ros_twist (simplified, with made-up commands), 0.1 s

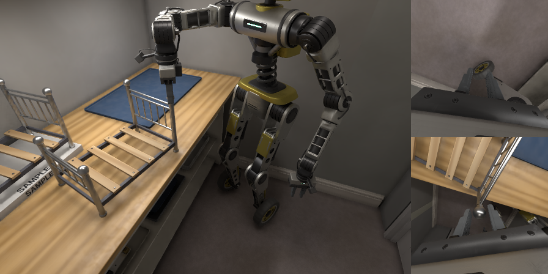R 506 10 1048, -1 0 -100, -50 -87 0, 37. L 49 350 513, 0 0 -100, 71 -71 0, 30. Base. Camera 846 651 1430, -48 -63 -62, -79 61 0

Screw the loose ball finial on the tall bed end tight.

right_twist: {linear: {x: 0.000, y: 0.000, z: 0.000}, angular: {x: 0.00, y: 0.00, z: 0.66}}
right_gripper: {position: 0.037}
left_twist: {linear: {x: 0.000, y: 0.000, z: 0.000}, angular: {x: 0.00, y: 0.00, z: 0.00}}
left_gripper: {position: 0.030}
cmd_vel: {linear: {x: 0.000, y: 0.000}, angular: {z: 0.00}}
